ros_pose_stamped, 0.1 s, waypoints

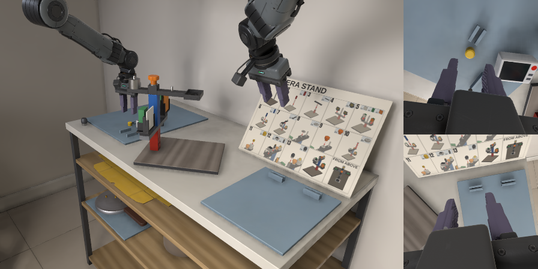R 351 -311 277, 53 0 -85, 0 -100 0, 43. L 294 340 78, 0 0 -100, 37 -93 0, 38. Base. Camera -359 -756 511, 65 65 -39, 72 -69 4
right_pose: {position: {x: 0.3507, y: -0.3108, z: 0.2775}, orientation: {x: -0.961, y: -0.001, z: -0.276, w: 0.001}}
right_gripper: {position: 0.0427}
left_pose: {position: {x: 0.2938, y: 0.3397, z: 0.0781}, orientation: {x: -0.982, y: -0.187, z: 0.002, w: 0.001}}
left_gripper: {position: 0.0380}
base: {forward: 0.0000, left: 0.0000, turn_left: 0.000}

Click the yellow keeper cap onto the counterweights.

right_pose: {position: {x: 0.3502, y: -0.3108, z: 0.2775}, orientation: {x: -0.961, y: -0.003, z: -0.275, w: -0.001}}
right_gripper: {position: 0.0437}
left_pose: {position: {x: 0.2955, y: 0.3437, z: 0.0711}, orientation: {x: -0.982, y: -0.187, z: 0.000, w: 0.002}}
base: {forward: 0.0001, left: 0.0000, turn_left: 0.000}
